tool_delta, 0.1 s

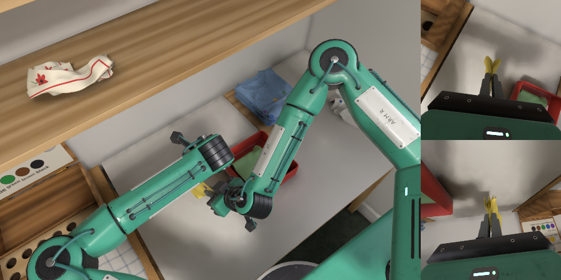R -56 820 389, -57 67 48, -65 -1 -76, 4. L -109 742 428, -39 86 32, 65 1 76, 6. Base. Camera 938, -5 81 58, 100 7 0

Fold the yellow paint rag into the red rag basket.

R502500492503512502497 L498503504497488504502 B500500500
